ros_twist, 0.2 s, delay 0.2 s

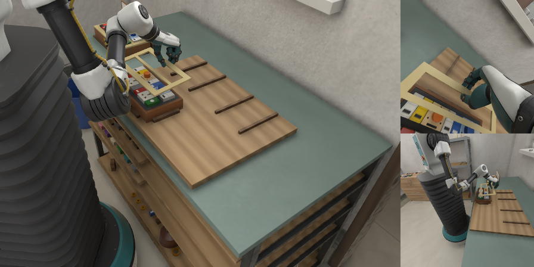R 352 -393 129, 2 -6 -100, 65 -76 6, 13, tips 15 32 124, 24 60 125, 7 60 125, -10 42 56, -22 41 51. Base. Camera -679 -559 743, 74 3 -67, 7 -100 4

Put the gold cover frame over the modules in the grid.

twist: {linear: {x: -0.032, y: 0.042, z: 0.002}, angular: {x: 0.00, y: 0.00, z: 0.00}}
gripper: {position: 0.000}
thumb: {thumb_x: 0.000, thumb_y: 0.000, thumb_z: 0.000}
index: {index_x: 0.000, index_y: 0.000, index_z: 0.000}
middle: {middle_x: 0.000, middle_y: 0.000, middle_z: 0.000}
ring: {ring_x: 0.000, ring_y: 0.000, ring_z: 0.000}
little: {little_x: 0.000, little_y: 0.000, little_z: 0.000}
cmd_vel: {linear: {x: 0.000, y: 0.000}, angular: {z: 0.00}}
